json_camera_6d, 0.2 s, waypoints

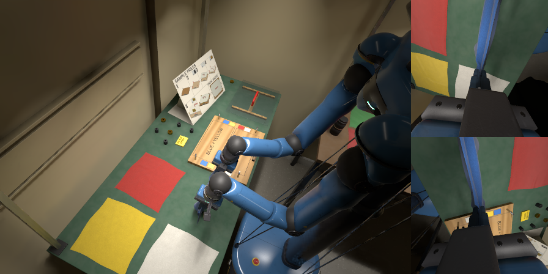R 55 158 1103, -28 56 78, -88 -47 2, 3. L -13 279 991, -28 56 78, 88 47 -3, 3. Base. Camera 1069, 9 -65 -75
{"right": {"position": [0.055, 0.158, 1.103], "rotation": [-0.378, 0.682, -0.626, -0.883, -0.468, 0.023], "gripper": 0.003}, "left": {"position": [-0.013, 0.279, 0.991], "rotation": [0.382, -0.680, 0.626, 0.882, 0.471, -0.027], "gripper": 0.003}, "base": [0.000, 0.000, 0.000]}

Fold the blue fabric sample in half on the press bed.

{"right": {"position": [0.055, 0.158, 1.104], "rotation": [-0.378, 0.683, -0.624, -0.883, -0.468, 0.023], "gripper": 0.005}, "left": {"position": [-0.013, 0.280, 0.991], "rotation": [0.382, -0.678, 0.628, 0.881, 0.472, -0.027], "gripper": 0.005}, "base": [0.000, 0.000, 0.000]}
